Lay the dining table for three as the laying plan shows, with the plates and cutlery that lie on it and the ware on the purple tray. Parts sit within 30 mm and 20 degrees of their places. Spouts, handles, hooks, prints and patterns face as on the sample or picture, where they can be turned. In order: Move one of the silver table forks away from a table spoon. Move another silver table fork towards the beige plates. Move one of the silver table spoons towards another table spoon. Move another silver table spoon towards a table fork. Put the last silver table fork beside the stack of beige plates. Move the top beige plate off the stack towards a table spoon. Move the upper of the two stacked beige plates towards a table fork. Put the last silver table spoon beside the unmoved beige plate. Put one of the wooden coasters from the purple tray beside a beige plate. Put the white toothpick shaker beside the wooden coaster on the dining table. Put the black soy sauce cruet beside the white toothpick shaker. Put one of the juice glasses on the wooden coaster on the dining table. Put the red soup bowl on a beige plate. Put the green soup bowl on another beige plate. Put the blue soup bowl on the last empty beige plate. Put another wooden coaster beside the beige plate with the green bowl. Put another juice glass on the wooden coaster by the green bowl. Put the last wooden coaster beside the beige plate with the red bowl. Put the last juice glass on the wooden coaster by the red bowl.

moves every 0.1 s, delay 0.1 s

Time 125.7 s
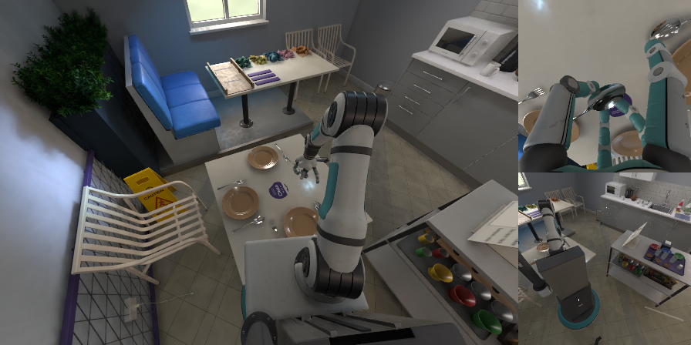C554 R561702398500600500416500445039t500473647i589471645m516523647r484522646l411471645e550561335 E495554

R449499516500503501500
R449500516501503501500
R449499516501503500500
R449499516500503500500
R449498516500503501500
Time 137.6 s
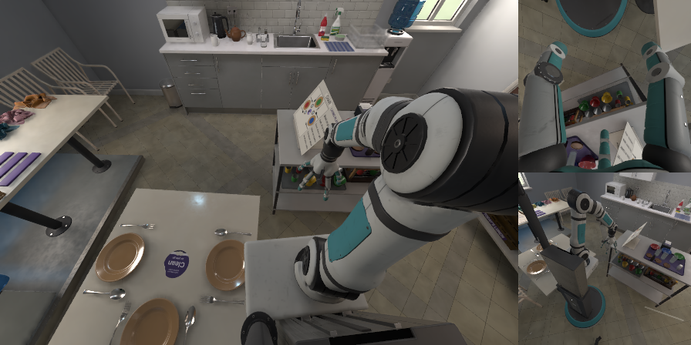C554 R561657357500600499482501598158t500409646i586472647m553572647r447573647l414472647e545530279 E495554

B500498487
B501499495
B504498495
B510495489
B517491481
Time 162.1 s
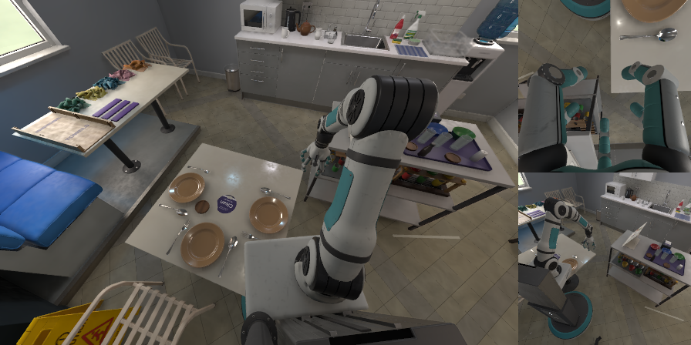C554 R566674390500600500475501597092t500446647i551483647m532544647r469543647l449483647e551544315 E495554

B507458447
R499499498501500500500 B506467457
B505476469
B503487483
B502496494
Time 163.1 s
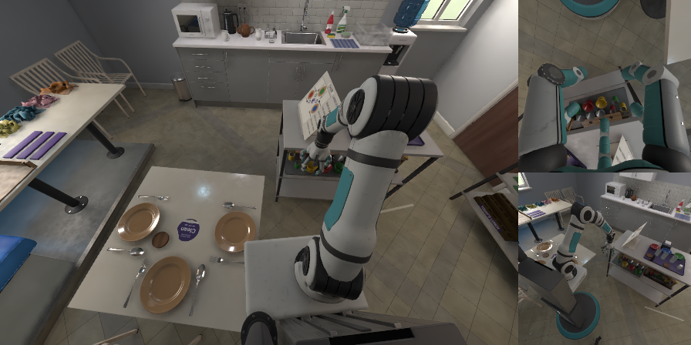C554 R567674391500600500475500597092t500446647i551483647m532544647r469543647l449483647e552544316 E495554

B529486476
B532484473
B536483470
B540481467
B543479464
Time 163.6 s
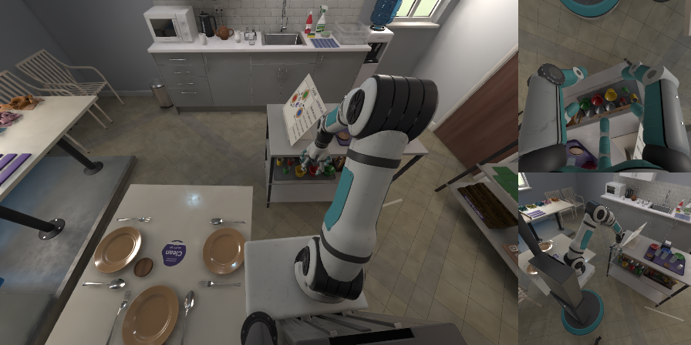C554 R566674391500600500475500597092t500446647i551483647m532544647r469543647l449483647e553544318 E495554

B546477461
B548476459
B550475458
B552474456
B554474455
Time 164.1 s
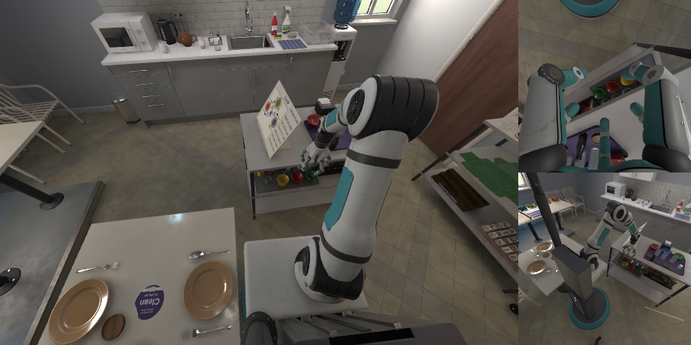C554 R566674391500600500475500597092t500446647i551483647m532544647r469543647l449483647e552544316 E495554

B554473454
B554473454
B554473455
B554473455
B553474456
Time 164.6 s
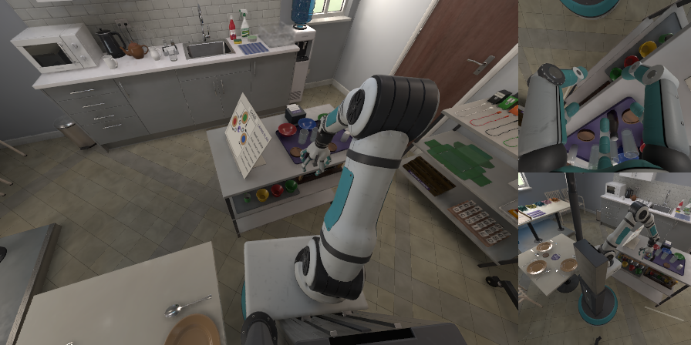C554 R566674391500600500475500597092t500446647i551483647m532544647r469543647l449483647e552544315 E495554

B551475457
B549476459
B546477461
B544478463
B541480465
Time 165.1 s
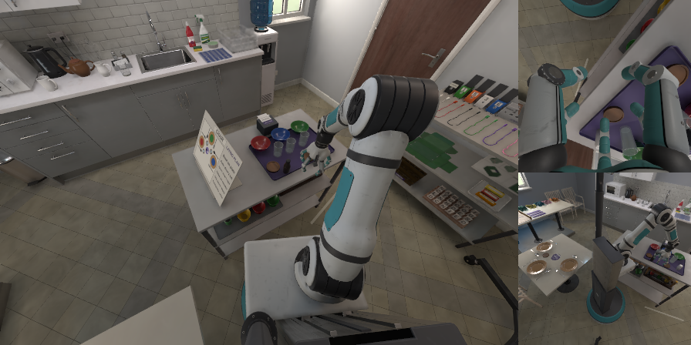C554 R566674390500600500475500597092t500446647i551483647m532544647r469543647l449483647e554544317 E495554

B537482469
B533484472
B529486475
B525488479
B520490483
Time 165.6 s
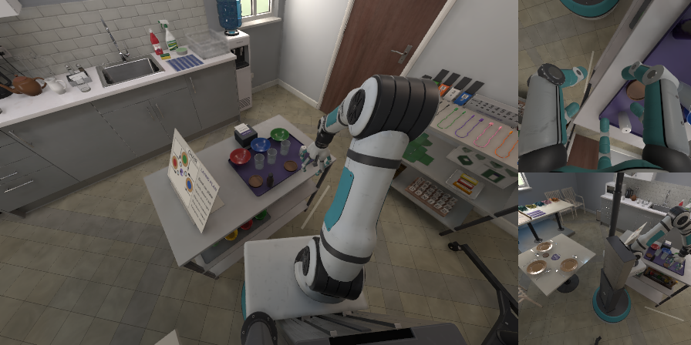C554 R566674390500600500475500597092t500446647i551483647m532544647r469543647l449483647e552544315 E495554

B516493487
B511496491
B506498496
hold
hold
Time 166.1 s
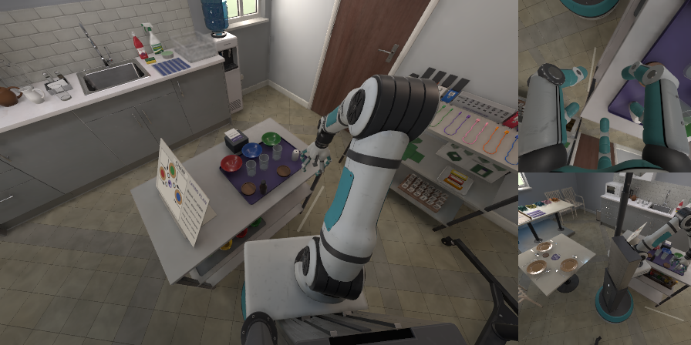C554 R566674390500600500475500597092t500446647i551483647m532544647r469543647l449483647e552544315 E495554

hold
hold
hold
R497499511t500504500i497501500m498497500r502497500l503501500
R494499523t500507500i493502500m496494500r504494500l507502500
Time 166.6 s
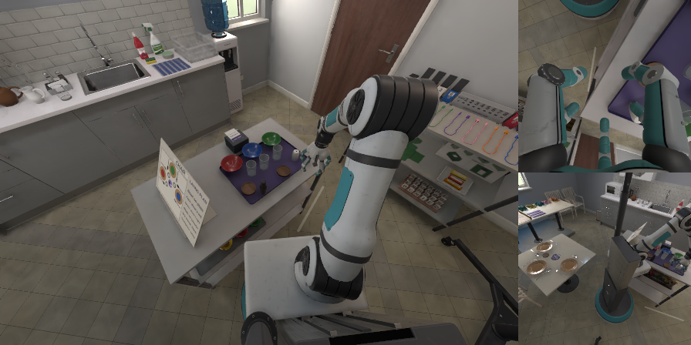C554 R566674391500600500475500597092t500446647i551483647m532544647r469543647l449483647e552544315 E495554

R491500535t500510500i490503500m494492500r506492500l509503500
R489500543t500511500i489504500m493491500r507491500l511503500
R487499547t500502500i499501500m499499500r501499500l502501500
R487499548t500505499i494502499m496494499r504494499l507502499
R488499547t500502500i499500500m499499500r501499500l501501500
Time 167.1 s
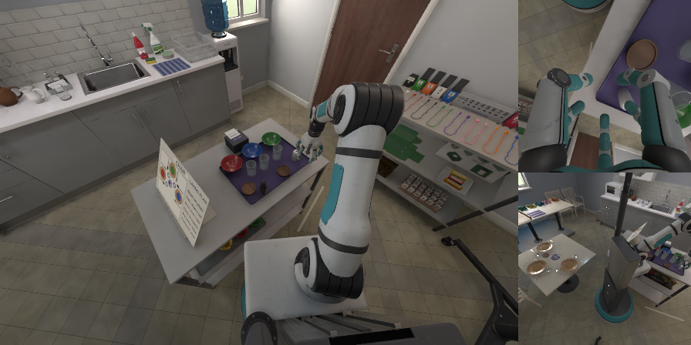C554 R561674408500600500475500597069t500458647i540487647m525535647r475535647l459487647e550553327 E495554

R489500544t500505500i495501500m497496500r503496500l505502500
R491499535t500502499i497501499m498497499r502497499l503501499
R493499524500499500500t500505498i492503498m495493498r505494498l508502498
R497499512t500501500i499501500m499499500r500499500l501500500
Rt500502500i498501500m499498500r501498500l502501500
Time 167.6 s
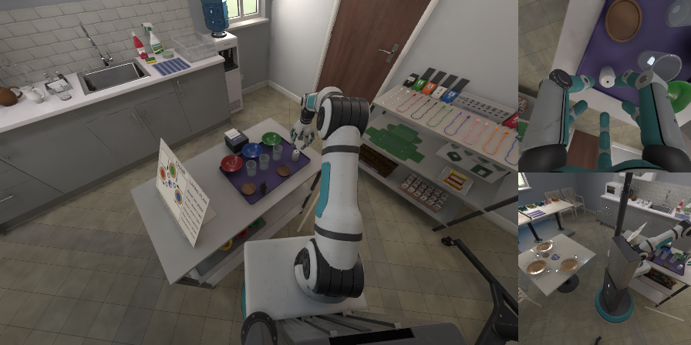C554 R555674430500600499475501597060t500462646i536488646m522531646r478531646l464488646e548567340 E495554

Rt500498501i502499501m502502501r498502501l498499501
Rt500499501
R501501499
R501509499
R500519499501500500500
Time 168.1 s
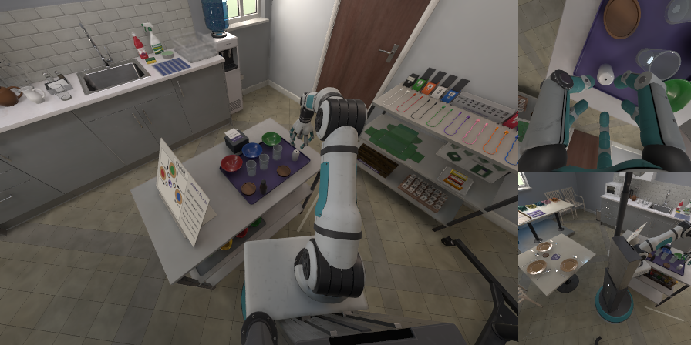C554 R555674433500600499474501597059t500462647i535489646m522530646r478530646l465488646e548568341 E495554

R500528498
R500534498
R500535498
R500532499
R500525499
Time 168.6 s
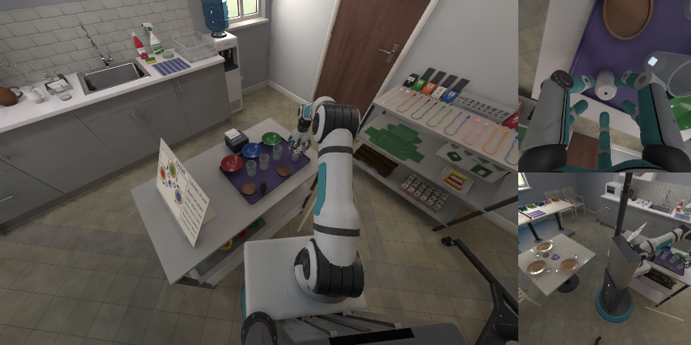C554 R554690432500600500474500597059t500462647i535488646m522530646r478530646l465488646e548575345 E495554

R501518499
R501509499
R501502499
hold
hold
R500499499t500502499i499500500m499499500r501499500l501501500
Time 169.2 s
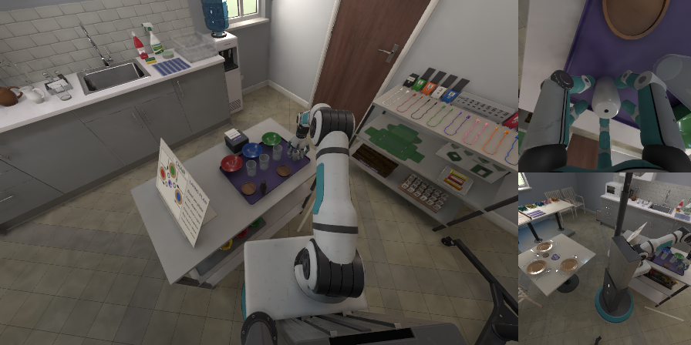C554 R555699432500600500474500597059t500462647i535488646m522530646r478530646l465488646e548580347 E495554

Rt500506499i496501500m497497500r503497500l504502500
Rt500509500i493503500m495494500r505494500l507503500
Rt500511500i490503500m494492500r506492500l510503500
Rt500511500i489504500m493491500r506491500l511503500
Rt500508500i495502500m493490500r507491500l511503500
Rt500497500i503499500m501500500r503495500l511504500
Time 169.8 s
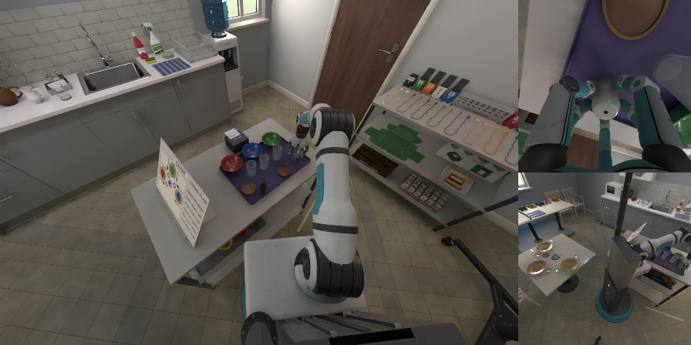C554 R554699432500600500474500597039t500474647i527491647m516523647r484523647l474492646e548580347 E495554

Rt500504497i494502497m497495496r503496497l504502497
Rt500509495i487504494m493490493r505492494l508503494
Rr504493495
R500497499t500508497m493491495r505493496
R500488499i489503496
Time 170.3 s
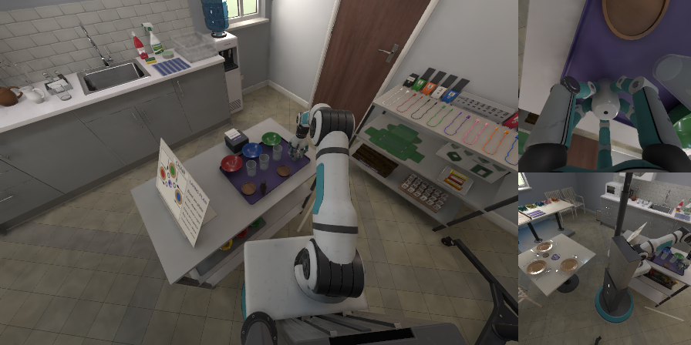C554 R554699432500600500474500597037t500475646i526492646m516523646r485521646l477492646e548580347 E495554

R501477499m494490496
R501465499r506493496
R501456499t500508497i488503495m494490495l509504496
R500453500t500509496i486503494m492488494r507491495l510504495
R500457499t500510496i485504493m492487493r508490494l512504494
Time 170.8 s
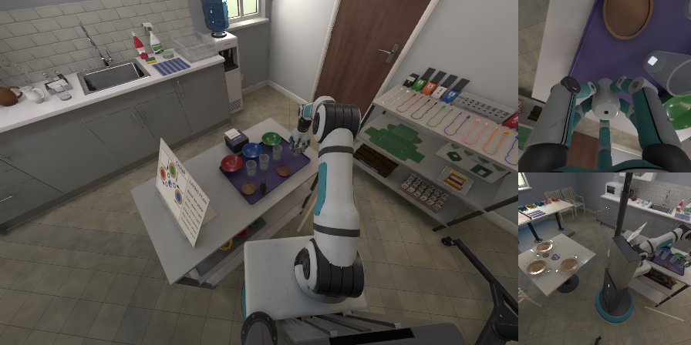C554 R555685432500600501474500597037t500475646i526492647m516523647r485521646l477492646e548572343 E495554

R500466499500500501500i484504493m491486493r509490494
R501475499
R501486499500500500500m491487493
Rt500511495
hold
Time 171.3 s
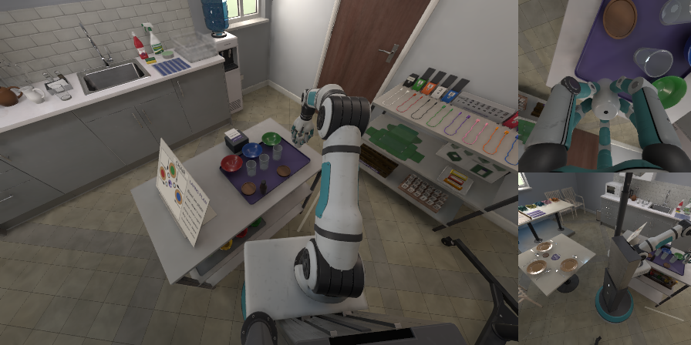C554 R554669432500600501474499597036t500475646i526492647m516522646r485521646l477492646e548566339 E495554

hold
hold
B497501501
B491502504
B484504507
B477505509
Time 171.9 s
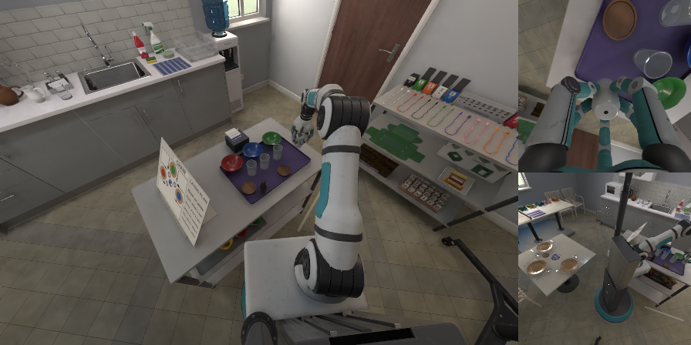C554 R554670432500600500474500597036t500475646i526492647m516522646r485521646l477492646e548565337 E495554

B471506511
B465507514
B460509516
B455510518
B450511520
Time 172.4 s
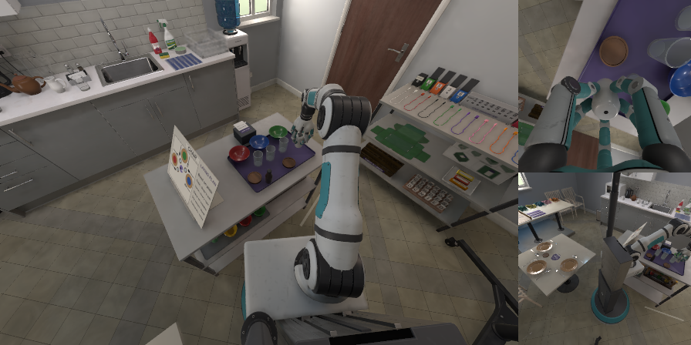C554 R554670432500600500474499597036t500475646i526492647m516522646r485521646l477492646e547565335 E495554

B445511522
B441512524
B438512525
B436513526
B433514527
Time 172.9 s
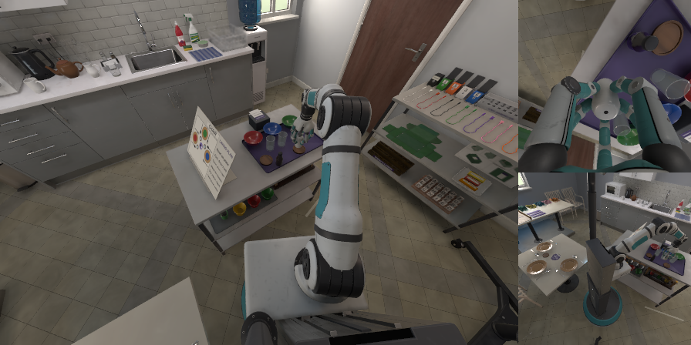C554 R555669432500600501474499597036t500475646i526492647m516522646r485521646l477492646e548565338 E495554

B431514528
B430514529
B429514529
B429514528
B430514528
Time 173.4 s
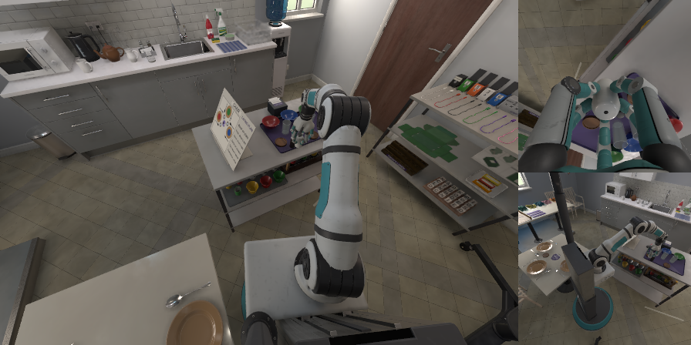C554 R555669432500600501474499597036t500475646i526492647m516522646r485521646l477492646e548565338 E495554

Rt501511495i484504492m492486493r508491495 B432514528
B434514527
B436513526
B439512525
B443512523
